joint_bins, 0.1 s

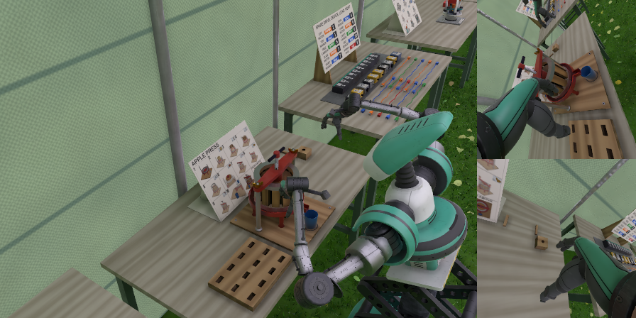R joints 144 79 -111 108 72 -80 54, 558 -399 220, 0 0 -100, 91 -42 0, 96, tips 15 -12 123, 24 106 124, 6 106 125, -10 40 66, -22 39 59. L joints 76 74 -29 130 101 -78 -16, 444 188 248, 24 5 -97, -39 92 -5, 78, tips 15 0 124, 24 -93 125, 6 -93 125, -10 -40 66, -21 -40 59. Torso joints 127. Base. Camera -153 1270 1309, 50 -65 -57, -81 -58 -4

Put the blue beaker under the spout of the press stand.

done
